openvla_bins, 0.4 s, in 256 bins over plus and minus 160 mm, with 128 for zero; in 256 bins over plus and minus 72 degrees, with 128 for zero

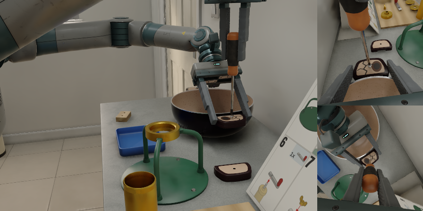R 177 -120 765, 5 95 32, 84 14 -53, 29. L 183 28 821, 18 84 -51, -98 10 -17, 81. Base. Camera 383, -4 -95 -32

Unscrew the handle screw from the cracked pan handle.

127 128 128 132 214 157 0 128 128 128 128 128 128 149 128 128 128
